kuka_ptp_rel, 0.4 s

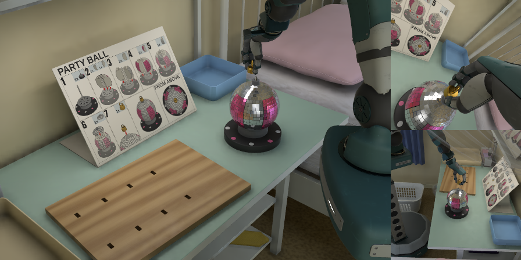R joints 69 24 118 3 0, 261 -492 244, -1 2 -100, 35 -94 -2, 19, tips 15 31 124, 24 65 125, 6 63 125. Torso joints 691. Base. Camera 351 734 833, 5 -84 -55, -100 -5 -1

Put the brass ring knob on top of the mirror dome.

PTP_REL {A1 1.07, A2 0.77, A3 -1.03, A4 0.26, A5 0.14}
GRIP(3.5)
SET_middle({middle_x 0.1, middle_y 1.0, middle_z 0.5})
